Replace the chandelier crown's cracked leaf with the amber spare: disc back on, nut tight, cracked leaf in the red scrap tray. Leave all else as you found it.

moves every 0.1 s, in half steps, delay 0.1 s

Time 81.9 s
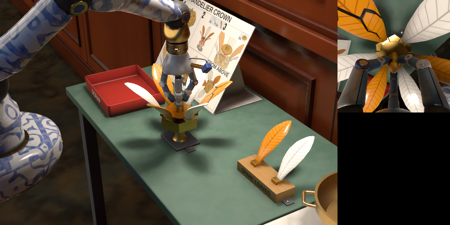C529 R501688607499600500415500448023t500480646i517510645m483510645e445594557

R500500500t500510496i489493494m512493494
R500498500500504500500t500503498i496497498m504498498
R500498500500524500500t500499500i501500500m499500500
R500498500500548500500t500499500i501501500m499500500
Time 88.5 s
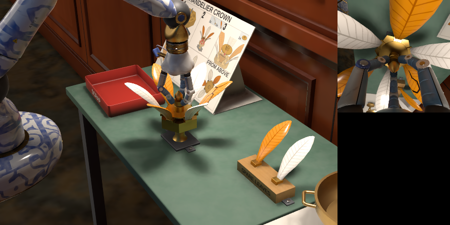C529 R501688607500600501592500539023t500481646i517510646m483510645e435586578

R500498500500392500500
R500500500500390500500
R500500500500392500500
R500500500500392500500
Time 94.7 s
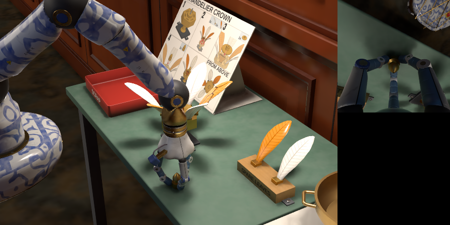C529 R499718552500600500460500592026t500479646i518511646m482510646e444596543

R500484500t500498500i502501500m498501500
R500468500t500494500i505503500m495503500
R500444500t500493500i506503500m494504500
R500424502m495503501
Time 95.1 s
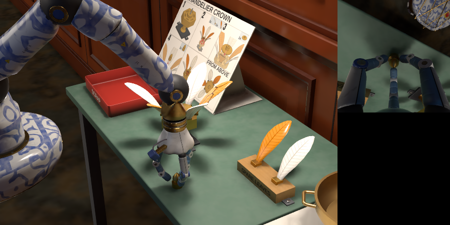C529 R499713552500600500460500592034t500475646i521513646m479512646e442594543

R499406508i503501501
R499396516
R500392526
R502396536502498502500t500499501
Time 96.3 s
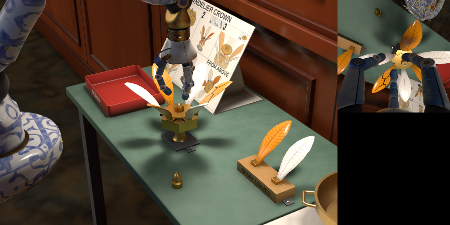C529 R502671590499600500454499589043t500470647i525514647m475514647e431581559

R496560584502496500500
R492570564
R493564534
R496552513
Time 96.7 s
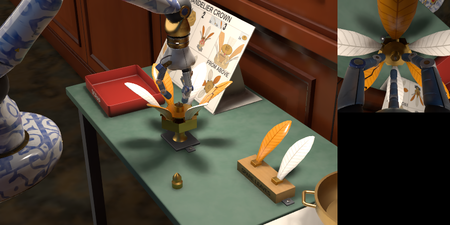C529 R501686607499600500452499588043t500470647i525514647m475514647e440588567

R498538502
R500528498
R500516498
hold
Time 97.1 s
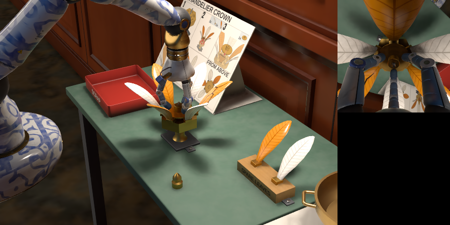C529 R501693607499600501452499588043t500470647i525514647m475514647e442590567

hold
hold
Rt500506500i495497500m505497500
Rm509495500
Rt500506500i495497500m504498500
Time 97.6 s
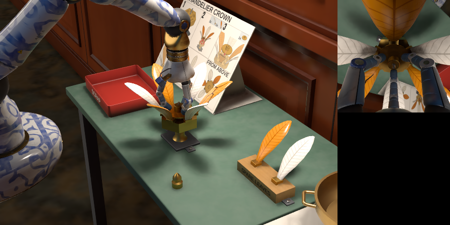C529 R501693607499600501452499588038t500473647i523513647m477513647e442590567

Rt500506500i495497500m505497500
Rt500503499i497498499m503498499
Rt500508497i491495496m510494496
Rt500512494i485492492m515491492
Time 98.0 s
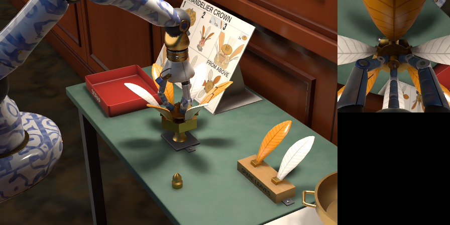C529 R501693607499600501452499588025t500479646i518510646m483510646e442590567

Rt500510495i487493493m514492493
Rt500509496i488493494
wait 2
Rm512493494
hold
R500496500
hold
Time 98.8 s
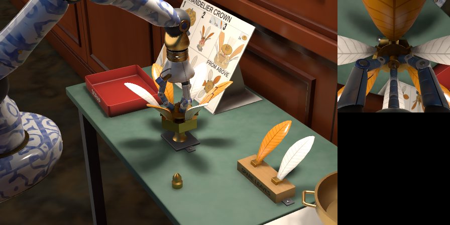C529 R501693607499600501452499588023t500480646i517509646m484509646e442590567

hold
hold
R500486500e499496492
R500472500
R500462498
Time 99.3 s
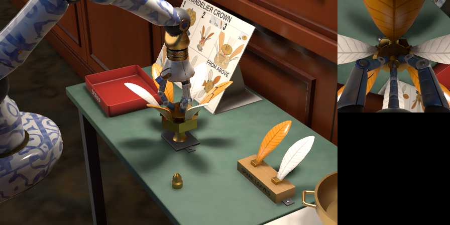C529 R501692607499600501452499588023t500480646i517509646m484509646e442590567

R498454500t500510496i487493494m513492493
R500450498t500511496i485492493m515491492
R501446494t500513494i483491491m517490490
R504436475m518490490
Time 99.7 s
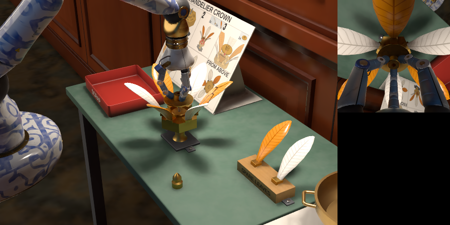C529 R501683607500600501452499588023t500480646i517509646m484509646e438587566

R506426450
R506434428t500513494
R509446409
R510464401498504500500
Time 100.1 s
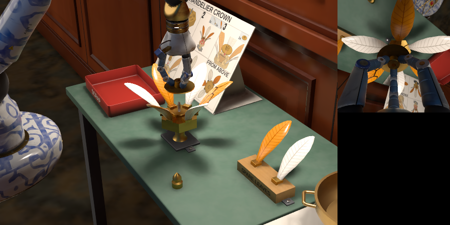C529 R502668597500600501452499588022t500481646i517509646m484509646e432582561

R511476395
R514492392498504502500
R519510393500504502500
R524532403500506500500
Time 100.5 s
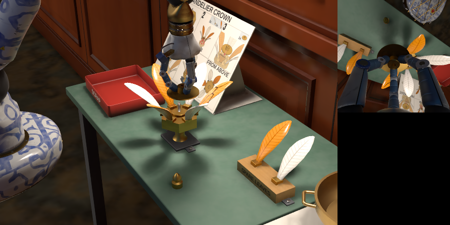C529 R506663571499600501455499589022t500481646i517509646m484509646e429581552

R532550414
R539570433498504498500
R542584450498504500500
R543590466498504500500
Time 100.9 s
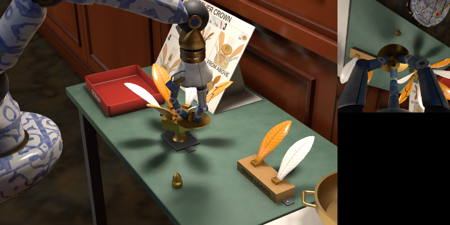C529 R512674555499600501457499590022t500481646i517509646m484509646e435586546

R545596478500504498500
R540600487
R537600494
R530596497
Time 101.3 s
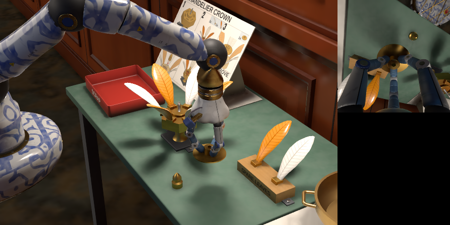C529 R522698549498600501460498592022t500481646i517509646m484509646e450603543

R520586499
R510562500
R503542504
R501526504
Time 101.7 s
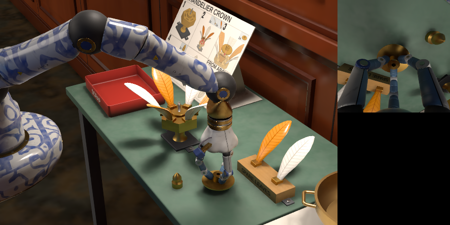C529 R526714549499600501460499592022t500481646i517509646m484509646e456612542

R498520502
hold
R500502500
hold
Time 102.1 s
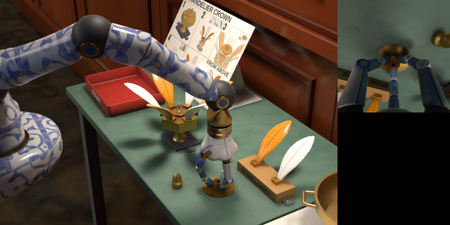C529 R526718549499600501460499592022t500481646i517509646m484509646e456614542

hold
Rt500510496i487492493m513492493
R500498500t500503499i495497498m505497498
R500496500t500499500i501500500m499500500
R500494500t500499500i501501500m499501500
R500484500t500499500i501501500m499501500
R498470500t500498500i501501500m498501500
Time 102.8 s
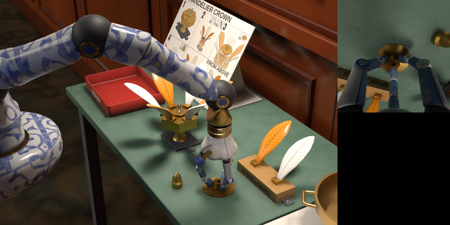C529 R526717549499600501460499592026t500479646i518510646m482510646e456613542

R498446502500502498500t500494500i505503500m495503500
R499422504499504496500t500488500i510506500m490506500
R493406507498506490500t500484500i514508500m486508500
R490400512498510486500t500482500i516510500m483509500
